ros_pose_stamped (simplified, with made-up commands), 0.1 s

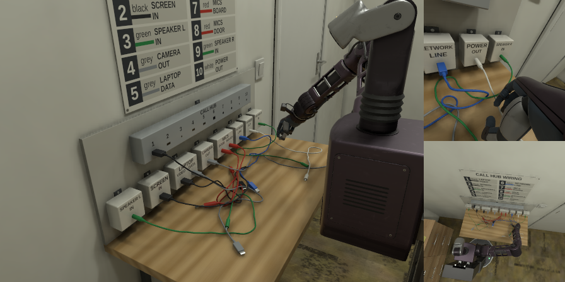R 414 -485 929, 27 30 -92, 58 -81 -10, 10, tips 14 23 91, 15 55 92, 6 37 62, -8 34 56, -18 33 50. Base. Camera 7 600 1422, 51 -77 -40, -84 -53 -5
pose: {position: {x: 0.4139, y: -0.4846, z: 0.9289}, orientation: {x: -0.936, y: -0.288, z: -0.176, w: 0.105}}
gripper: {position: 0.0101}
thumb: {thumb_x: 0.0143, thumb_y: 0.0234, thumb_z: 0.0908}
index: {index_x: 0.0145, index_y: 0.0554, index_z: 0.0916}
middle: {middle_x: 0.0056, middle_y: 0.0370, middle_z: 0.0621}
ring: {ring_x: -0.0083, ring_y: 0.0341, ring_z: 0.0556}
little: {little_x: -0.0181, little_y: 0.0325, little_z: 0.0501}
base: {forward: 0.0000, left: 0.0000, turn_left: 0.000}

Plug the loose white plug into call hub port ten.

pose: {position: {x: 0.3756, y: -0.4591, z: 0.9134}, orientation: {x: -0.866, y: -0.457, z: -0.149, w: 0.137}}
gripper: {position: 0.0099}
thumb: {thumb_x: 0.0143, thumb_y: 0.0234, thumb_z: 0.0909}
index: {index_x: 0.0145, index_y: 0.0555, index_z: 0.0922}
middle: {middle_x: 0.0056, middle_y: 0.0364, middle_z: 0.0617}
ring: {ring_x: -0.0084, ring_y: 0.0341, ring_z: 0.0557}
little: {little_x: -0.0178, little_y: 0.0329, little_z: 0.0496}
base: {forward: 0.0000, left: -0.0002, turn_left: 0.000}
